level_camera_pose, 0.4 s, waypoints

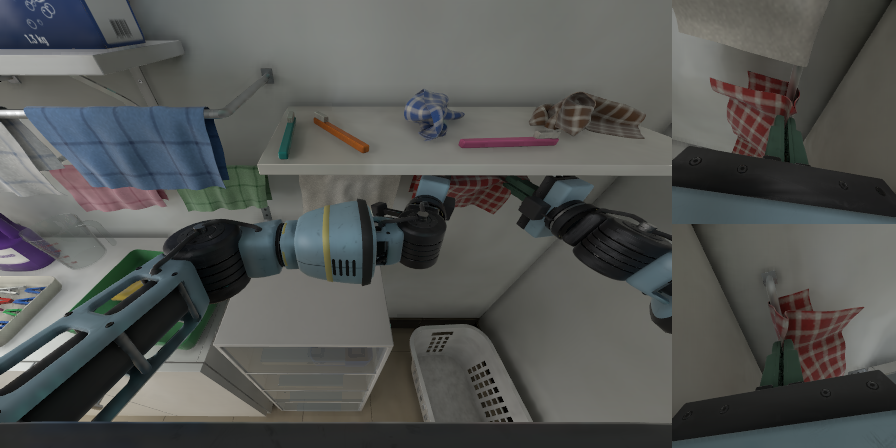R 387 270 422, -14 8 99, 1 100 -8, 3. L 214 271 424, 42 9 90, 4 -100 8, 2. Base. Head 0 43. Camera 1398, 0 68 73, 100 0 0
R597567355486508599501600492003 L553568356542509590504400508002 B500500500 E500500

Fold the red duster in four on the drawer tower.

R597568347487510599501600490005 L553568347540511591505401509000
